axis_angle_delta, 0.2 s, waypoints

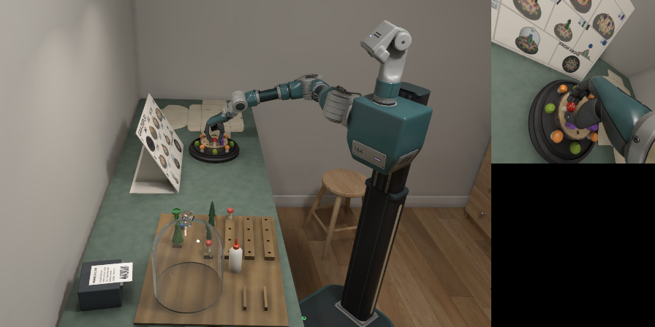R 197 -726 89, -3 -2 -100, 62 -79 0, 21, tips 15 28 124, 24 64 125, 6 64 126, -10 42 57, -22 41 52. Base. Camera 1236 729 965, -57 -67 -49, -78 62 6

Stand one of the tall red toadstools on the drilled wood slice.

position: 0.0 0.0 0.0; gripper: 2.8; thumb: 0.0 -0.6 0.0; index: 0.0 0.6 0.0; middle: 0.0 0.6 0.0; ring: 0.0 0.0 0.1; little: 0.0 -0.1 0.1
base: 0.0 0.0 0.0
